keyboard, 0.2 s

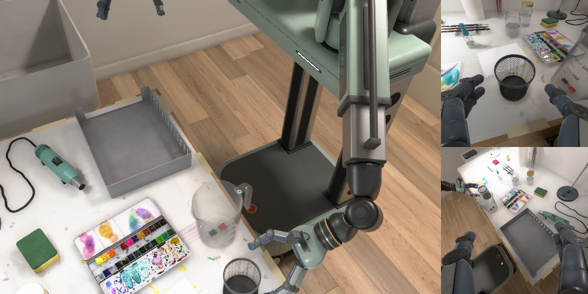R -217 486 885, 2 73 -68, -99 11 9, 126, tips 0 -75 146, 12 74 147, -12 74 147. L 94 802 368, -78 60 -19, -24 0 97, 102, tips 0 60 145, 12 -59 147, -12 -59 147. Camera 902, 0 74 67, 100 0 0

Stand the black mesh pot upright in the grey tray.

L> a18 f11 s4
